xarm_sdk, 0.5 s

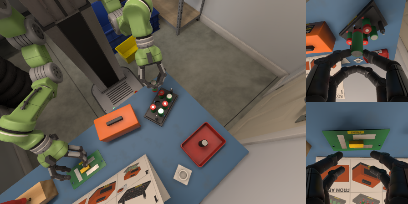R 573 -328 75, 58 -1 -82, 1 100 0, 56, tips 18 -36 146, 18 35 146, -18 36 146, -18 -36 146. L 522 110 169, 53 -22 -82, 38 92 0, 18, tips 18 17 145, 18 -18 145, -18 -5 140, -18 5 141. Base. Camera 754 -31 675, -32 17 -93, 61 79 -7
right.set_servo_cartesian([573.0, -327.6, 75.2, -179.7, 35.1, 179.4])
right.set_gripper_position(375)
right.move_thumb(18.4, -36.1, 146.4)
right.move_index(18.4, 35.4, 146.2)
right.move_middle(-18.4, 35.8, 145.9)
right.move_ring(-18.4, -36.0, 146.2)
left.set_servo_cartesian([522.3, 109.7, 169.4, -179.9, 34.8, 157.6])
left.set_gripper_position(124)
left.move_thumb(18.5, 16.7, 145.2)
left.move_index(18.4, -17.8, 145.3)
left.move_middle(-18.4, -5.2, 140.5)
left.move_ring(-18.4, 4.5, 140.8)
base.move(0.0, 0.0, 0.0)

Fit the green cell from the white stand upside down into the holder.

right.set_servo_cartesian([574.0, -327.7, 74.6, -179.7, 35.1, 179.4])
right.set_gripper_position(377)
right.move_thumb(18.3, -36.3, 146.4)
right.move_index(18.4, 35.6, 146.2)
right.move_middle(-18.4, 36.1, 145.9)
right.move_ring(-18.4, -35.4, 146.0)
left.set_servo_cartesian([559.9, 95.5, 130.7, -178.9, 33.9, 158.7])
left.set_gripper_position(25)
left.move_thumb(18.5, -11.3, 130.1)
left.move_index(17.4, 22.2, 120.4)
left.move_middle(-18.4, 19.1, 124.1)
left.move_ring(-18.4, -20.3, 124.0)
base.move(0.0, 0.1, 0.0)
